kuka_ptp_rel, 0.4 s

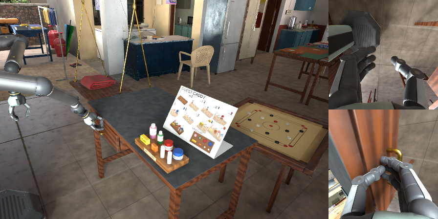R joints 74 8 -123 54 -28 -25 -42, 742 -88 738, 62 -1 -78, -78 -2 -62, 0, tips 0 -5 142, 23 2 146, 0 10 148, -23 2 146. L joints 93 20 -115 135 -70 -15 22, 302 87 869, 0 0 -100, 100 0 0, 36, tips 0 28 145, 23 -26 147, 0 -26 147, -23 -26 146. Torso joints 760. Base. Camera 256 -1415 1565, 56 70 -45, 80 -60 4

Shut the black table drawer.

R: PTP_REL {A1 -0.93, A2 1.01, A3 -2.51, A4 3.72, A5 6.21, A6 -7.92, A7 0.50}
L: PTP_REL {A1 0.01, A2 -0.04, A3 0.00, A4 0.06, A5 -0.02, A6 -0.03, A7 0.10}
L: GRIP(36.3)
